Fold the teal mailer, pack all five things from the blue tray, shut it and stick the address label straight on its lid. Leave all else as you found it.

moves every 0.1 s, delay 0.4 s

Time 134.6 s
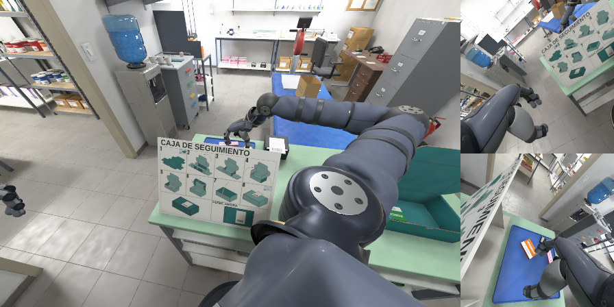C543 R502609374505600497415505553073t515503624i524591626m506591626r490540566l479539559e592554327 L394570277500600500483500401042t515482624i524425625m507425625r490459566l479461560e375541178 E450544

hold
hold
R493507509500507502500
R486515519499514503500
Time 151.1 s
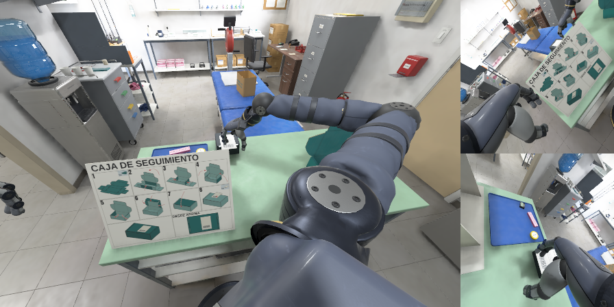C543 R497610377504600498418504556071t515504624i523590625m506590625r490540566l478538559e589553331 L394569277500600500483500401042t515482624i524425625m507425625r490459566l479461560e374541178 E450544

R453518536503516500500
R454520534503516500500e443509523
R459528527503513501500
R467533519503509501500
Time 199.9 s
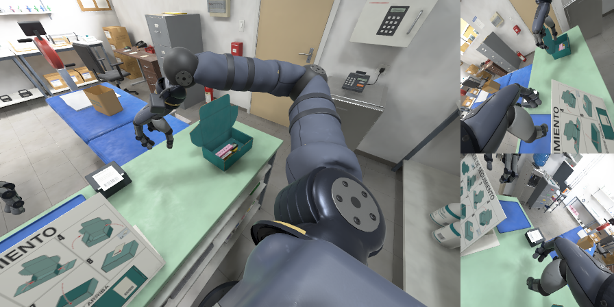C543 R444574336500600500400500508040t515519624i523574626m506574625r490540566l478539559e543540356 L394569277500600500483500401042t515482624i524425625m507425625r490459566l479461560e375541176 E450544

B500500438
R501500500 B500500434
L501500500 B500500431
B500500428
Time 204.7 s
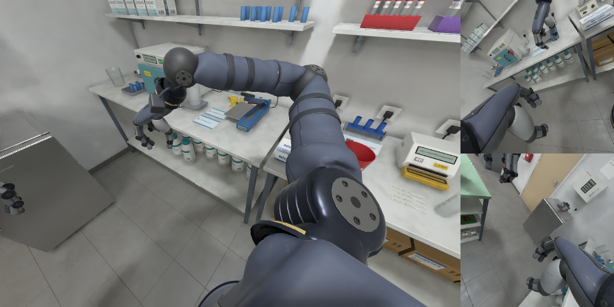C543 R444574336500600500400500508040t515519624i523574626m506574625r490540566l478539559e547541353 L394569277500600500483500401042t515482624i524425625m507425625r490459566l479461560e377541176 E450544

B568500501
B566500501
B563500501
B560500500
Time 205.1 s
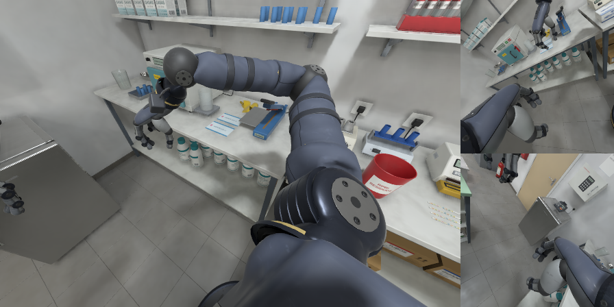C543 R444574336500600500400500508040t515519624i523574626m506574625r490540566l478539559e548541353 L394569277500600500483500401042t515482624i524425625m507425625r490459566l479461560e377541176 E450544

B555500500
B550500500
B544500501
B538500501
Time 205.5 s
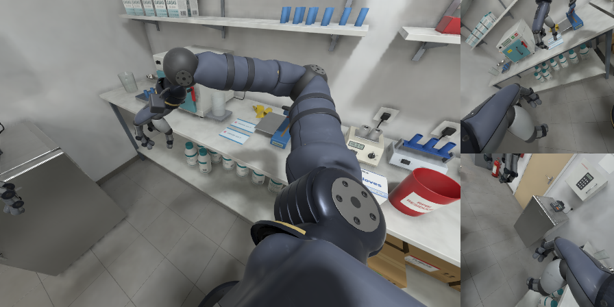C543 R444574336500600500400500508040t515519624i523574626m506574625r490540566l478539559e547540353 L394569277500600500483500401042t515482624i524425625m507425625r490459566l479461560e377541176 E450544

B532500500
B525500500
B517500500
B510500500
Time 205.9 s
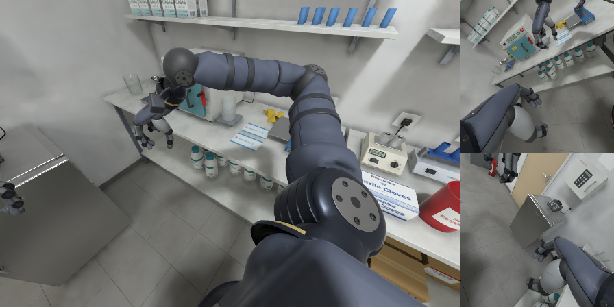C544 R444574336500600500400500508040t515519624i523574626m506574625r490540566l478539559e547540354 L394569277500600500483500401042t515482624i524425625m507425625r490459566l479461560e376541177 E450544

B503500501
B500500505
B499500511
B500500518
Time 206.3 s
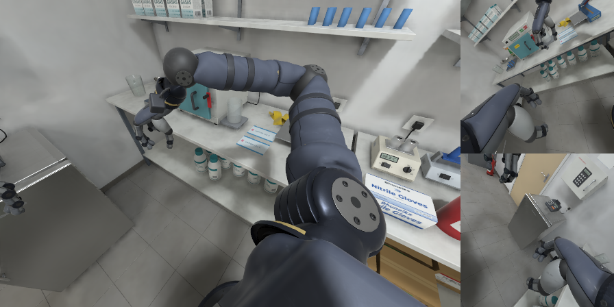C544 R444574336500600500400500508040t515519624i523574626m506574625r490540566l478539559e546540355 L394569277500600500483500401042t515482624i524425625m507425625r490459566l479461560e375541177 E450544

B500500524
R498500499 B500500531
L499500499 B500500537
B500500543
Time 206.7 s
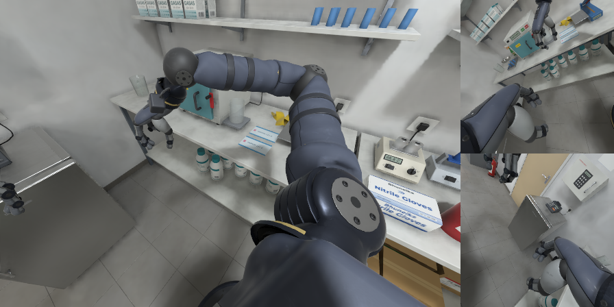C543 R444574336500600500400500508040t515519624i523574626m506574625r490540566l478539559e545541355 L394568277500600500483500401042t515482624i524425625m507425625r490459566l479461560e374541179 E450544

B500500548
R499500500 L500500499 B500500553
B500500558
B500500562
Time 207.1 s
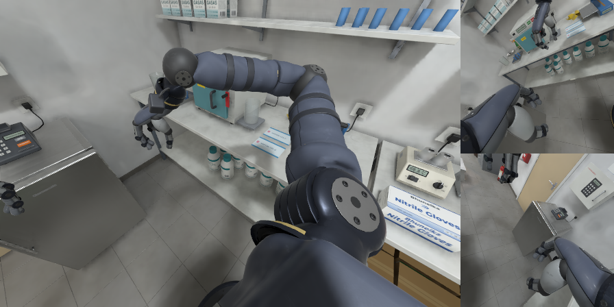C543 R444574336500600500400500508040t515519624i523574626m506574625r490540566l478539559e546540355 L394569277500600500483500401042t515482624i524425625m507425625r490459566l479461560e374541180 E450544

B500500567
B500500571
R500500499 B500500574
L500500499 B500500576
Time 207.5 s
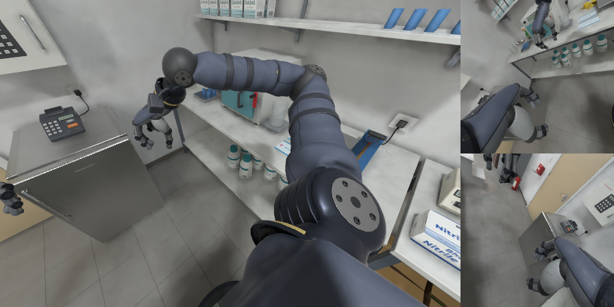C543 R444574336500600500400500508040t515519624i523574626m506574625r490540566l478539559e547540354 L394569277500600500483500401042t515482624i524425625m507425625r490459566l479461560e373541181 E450544

R500500499500499500500 B500500579
B500500582
B500500583
B500500583
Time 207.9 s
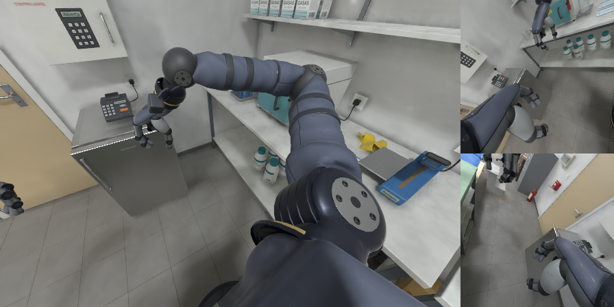C543 R444574336500600500400500508040t515519624i523574626m506574625r490540566l478539559e548540354 L394569277500600500483500401042t515482624i524425625m507425625r490459566l479461560e373541182 E450544

B500500584
B500500584
B500500584
B500500582
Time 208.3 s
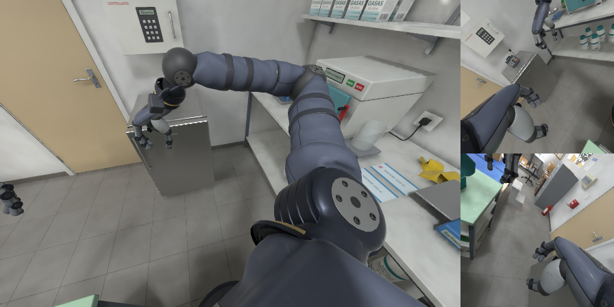C543 R444574335500600500400500507040t515519624i523574626m506574625r490540566l478539559e548540354 L394569277500600500483500401042t515482624i524425625m507425625r490459566l479461560e373541182 E450544

B500500581
B500500578
B500500576
B500500572
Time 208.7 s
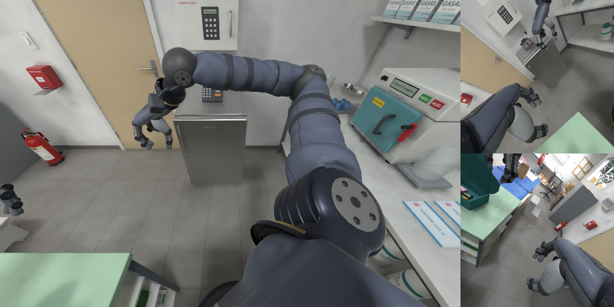C543 R444574335500600500400500507040t515519624i523574626m506574625r490540566l478539559e548540354 L394569277500600500483500401042t515482624i524425625m507425625r490459566l479461560e373541182 E450544

B500500569
B500500565
B500500560
B500500555
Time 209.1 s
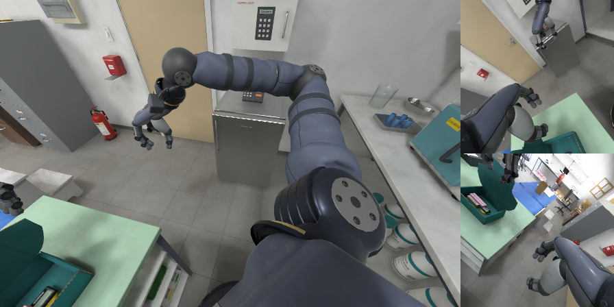C543 R444574335500600500400500507040t515519624i523574626m506574625r490540566l478539559e548540355 L394569277500600500483500401042t515482624i524425625m507425625r490459566l479461560e373541181 E450544

B500500550
R501500501 B500500545
B500500539
B500500533
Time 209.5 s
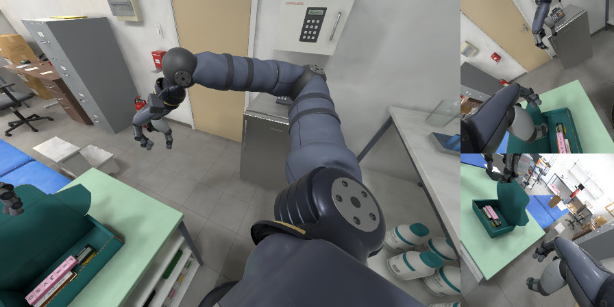C543 R444574336500600500400500507040t515519624i523574626m506574625r490540566l478539559e547540355 L394569277500600500483500401042t515482624i524425625m507425625r490459566l479461560e374541181 E450544

L501500501 B500500527
R501500500500501500500 B500500521
B500500515
R502499501 L500499501 B500500508
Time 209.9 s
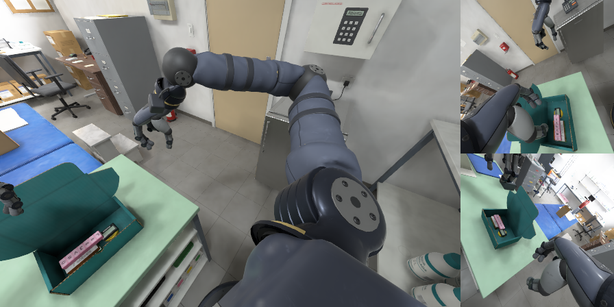C543 R444574336500600500400500507040t515519624i523574626m506574625r490540566l478539559e546541355 L394569277500600500483500401042t515482624i524425625m507425625r490459566l479461560e374541180 E450544

hold
L501500501
R500500500
hold
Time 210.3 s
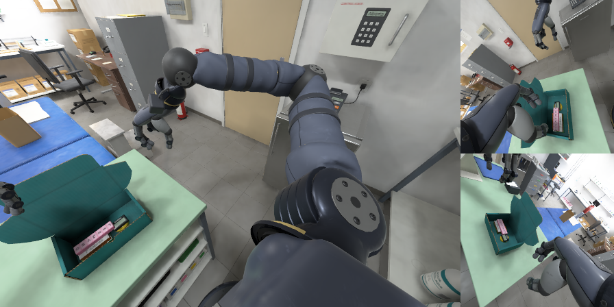C543 R444574336500600500400500508040t515519624i523574626m506574625r490540566l478539559e545540356 L394569277500600500483500401042t515482624i524425625m507425625r490459566l479461560e374541179 E450544

hold
E501500
E514500
E541502
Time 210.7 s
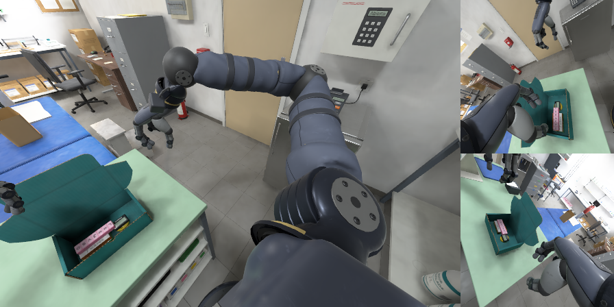C543 R444574336500600500400500508040t515519624i523574626m506574625r490540566l478539559e544541356 L394569277500600500483500401042t515482624i524425625m507425625r490459566l479461560e374541178 E450544

E576503
E607505
E628506
E635506
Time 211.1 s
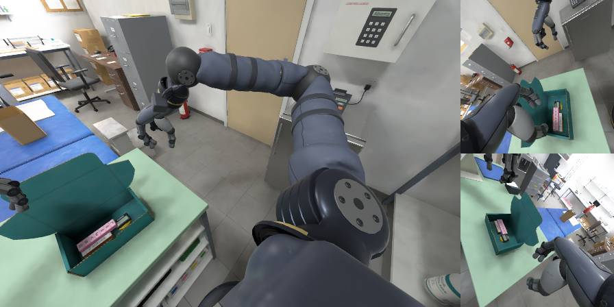C543 R447574337500600500401500511040t515519624i523574626m506574625r490540566l478539559e548541354 L396569280500600500480500402042t515482624i524425625m507425625r490459566l479461560e373541182 E452544

E627506
E605505
E572504
hold
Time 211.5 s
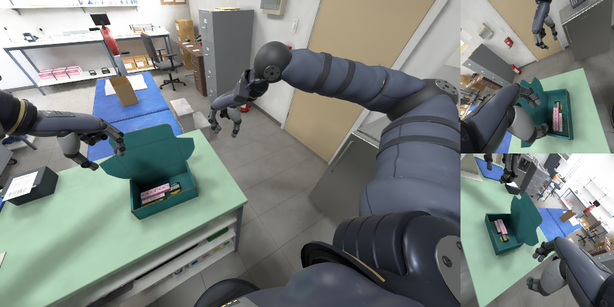C545 R500574348500600500416500554040t515519624i523574626m506574625r490540566l478539559e598540318 L428568319500600500438500421042t515482624i524425625m507425625r490459566l479461560e364540241 E478545

hold
hold
hold
hold
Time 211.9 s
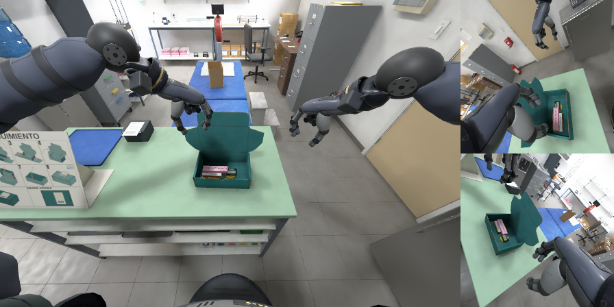C546 R549573335500600500447500585040t515519624i523574626m506574625r490540566l478539559e625540266 L473568339500600500411500455042t515482624i524425625m507425625r490459566l479461560e381540296 E503547

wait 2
R489498511501505503500t500502500i500498500m500499500 L492506509497494495500t500495500i500505500m500505500
R476496523502510506500t501509499i500495499m500496499r500500499l501501499 L484513519494487490500
R465496534502513508500t500503500i500498500m500499500r500501500l501500500 L476519527492482486500
R459495540502515510500t501509498i500495499m500495499r500500499l500500499 L472522531491479484500t500496499i500502499
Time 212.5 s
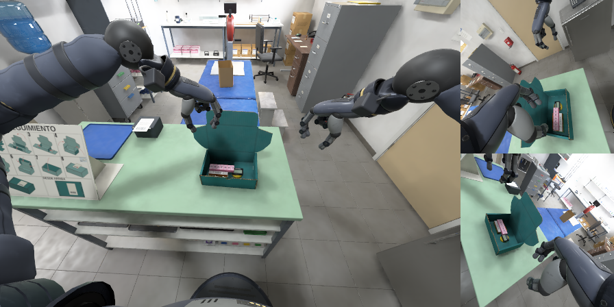C546 R553573333500600500450500586040t515519624i523574626m506574625r490540566l478539559e626540262 L476568340500600500409500458042t515482624i524425625m507425625r490459566l479461560e384540300 E505547

R458494541503516511500t500499500i500499500m500498500r500500501l500500501e472492538 L472523531490478483500t500499500i500501500
R459494540504517511500t500505499i500497499m500498499r500500499l500501500e468491537 L473523530490478482500t500496499i500502499m500503499r500500499l500500499
R460494539504517511500t499496501i500502501m500501501r500500501l500500501e465493536 L474523530491478483500t501491498i499505499m500505498r500500497l500500497
R459495539503517511500e463498535 L473523530491477483500t500501500i500499500m500500501r500501500l500501500
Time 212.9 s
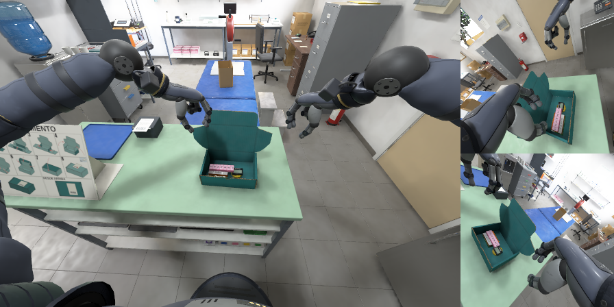C546 R541572344491600503464494593032t515524624i523570625m506572625r490540566l479539559e621538271 L469574349517598492421509439032t515477624i524430625m507429625r490459566l479461560e379546296 E505547

R460496539503516511500e461498532 L473524530490477483500t499504501i500497501m500498501l500500501
R465499536503514509500 L473524530490478482500
R479508526502510506500 L473524530491478483500
R492516517 L475524528491477483500
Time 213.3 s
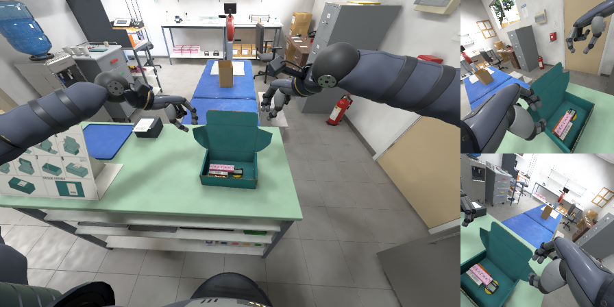C546 R522569362476596511490486599029t515526624i524569625m506570625r490540566l479539559e607534288 L459584362545588488449515415022t516470623i523434624m507433624r491459564l479461558e372554288 E505547

R500513508 L481523525491478484500
R502504502 L489521521492480487500
L505516512495485492500e504496507
R500500499501500500500 L519510502499490497500e505486510
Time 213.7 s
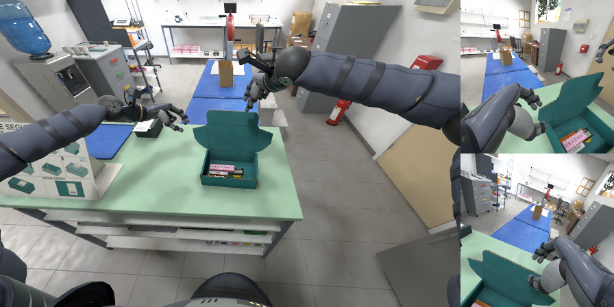C546 R510570376468593518509484598032t515524624i524570626m506570626r490540566l478539560e594535299 L448594376570571496485509402031t515476624i523430625m507430625r491460566l479461559e371560284 E505547

L517504498
L507500498500498500500
hold
L499500500500500500500
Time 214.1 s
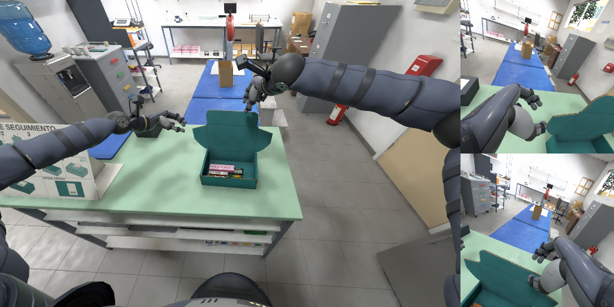C546 R510573377468593519509483598032t515523624i524570626m506570626r490540566l478539560e592537300 L446602384580559509512500401031t515476624i523430625m507430625r491460566l479461559e371562285 E505547

hold
hold
R501509500t500504500i500494500m500495500
R500518499t500505500i500493500
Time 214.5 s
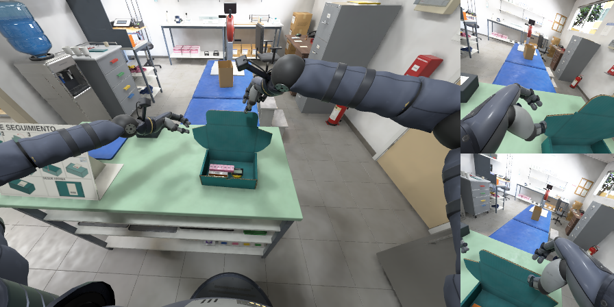C546 R510573377468593520509482598032t515523624i524570626m506570626r490540566l478539560e592537300 L449602383580559512515500401031t515476624i523430625m507430625r491460566l479461559e372559287 E505547

R500520500500501500500t500505500i500493499m500494499
R500516500t500504500i500493499m500494499
R499511499t500504500i500494500m500495500
R500506500t500504500m500496500
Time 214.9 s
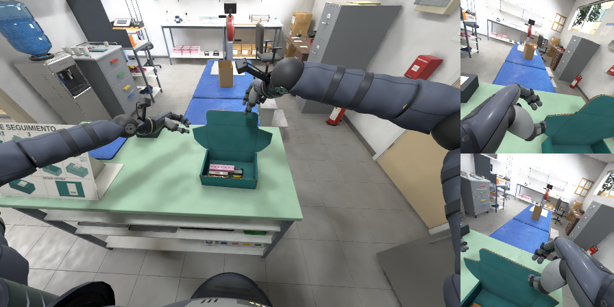C546 R510576377468593519509483598027t515525624i524567626m506568626r490540566l478539560e592538301 L449602383580559512515500401031t515476624i523430625m507430625r491460566l479461559e372560287 E505547

Rt500504500i500495500m500496500
Rt500504500i500494500m500495500
Rt500504500i500494500m500496500
Rt500504500i500495499m500495500
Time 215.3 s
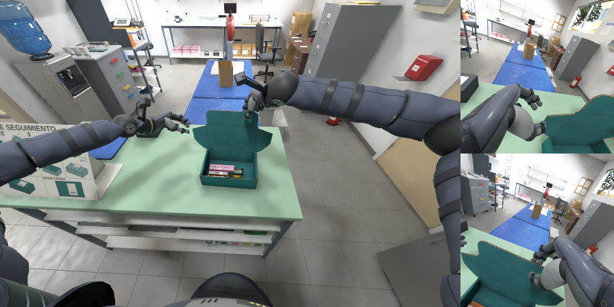C546 R510582377468593520510482598014t515531624i524559626m506561625r490540566l478539560e593542301 L449602383580559512515500401031t515476624i523430625m507430625r491460566l479461559e372560287 E505547

Rt500504500m500495500
Rt500499500m500495500
Rt501511496i498494498m499497498r500500498l501500499
R500500499501500500500t503522491i497488496m499493495r500500497l501500497
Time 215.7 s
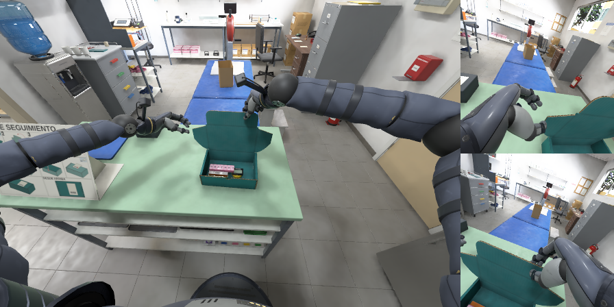C546 R510582377468593520510482598004t515536624i524553626m506556625r490540566l478539560e592542301 L449602383580559512515500401031t515476624i523430625m507430625r491460566l479461559e372560287 E505547

R500501494509500499500t504531485i496485493m499490492r500500497
R500501490518500498500t504528486i495484492r500500497l501500497e510508495
R499502487521500498500t503528487i493484493m499489494r500500497l501500497e510510495
R499503487520500498500i491484493r500500497
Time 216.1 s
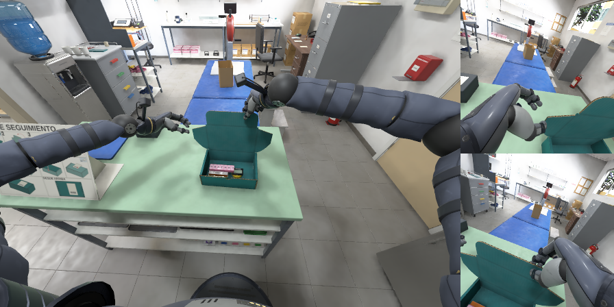C546 R510582377468593520510482598000t515537624i524552625m506551625r490540565l479539559e592542301 L449602383580559512515500401031t515476624i523430625m507430625r491460566l479461559e372560287 E505547

R498505488519499498500r500500497l500500498
R498507488520499498500
R498509487520500498500i492483492m496488493r500501497l500501498
R498512487520500498500e501526499
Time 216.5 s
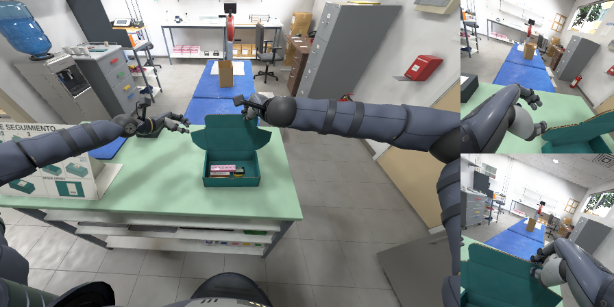C546 R509582374470585543509458590000t517539624i528550625m509552624r490540561l479539555e596545300 L449602383580559512515500401031t515476624i523430625m507430625r491460566l479461559e372560287 E505547

R498516488521500497500e499528499
R499519490520500497500i495481491m500487492r499501499l500501499e496530499
R499523492519500497500e493529500
R499526495519500497500e492529500
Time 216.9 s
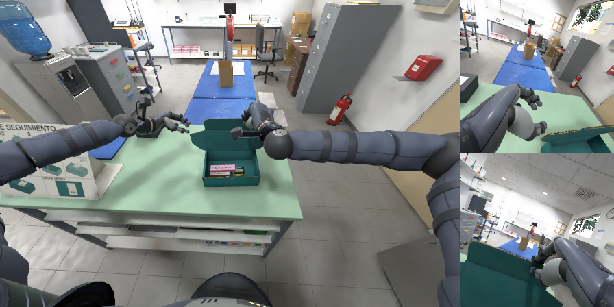C546 R509584369472570566508433574000t516540623i525552626m506552625r490540558l479540553e598555299 L449602383580559512515500401031t515476624i523430625m507430625r491460566l479461559e371560287 E505547

R499527498519501497500t504525488m504485491r500501499l500501499e490529500
R499526500518501498500e488528500
R499525501516500498500e487523501
R499524501515500497500e487520501
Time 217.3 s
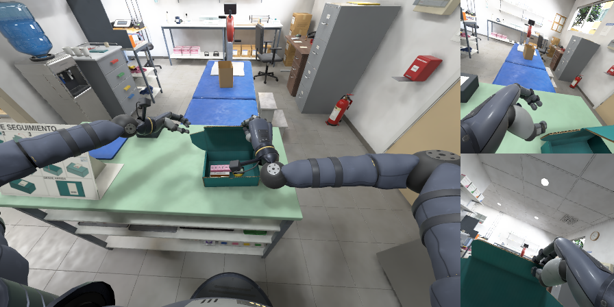C546 R508587364473546585505413549000t514541623i524552626m501553625r490541557l479541552e597566299 L449602384580559512515500401031t515476624i523430625m507430625r491460566l479461559e372560288 E505547

R499523504514501497500m501486492r500501499e486519501
R499522506512501498500e484518502
R500521508509500499500
R500520509506500498500
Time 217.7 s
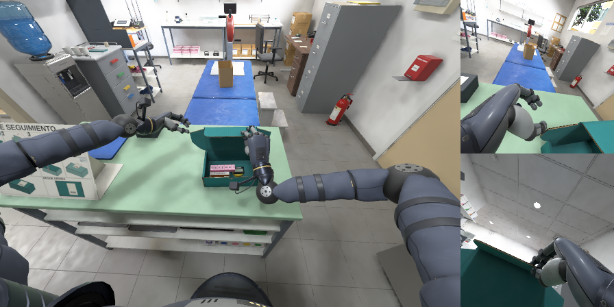C546 R508595363474522594503403523000t514539624i524551626m504553625r490542556l478542551e593577298 L449602383580559512515500401031t515476624i523430625m507430625r491460566l479461559e371560287 E505547

R500519509503500498500
R500517508501500498500
R500515507t504529486i495483492m500484492
hold
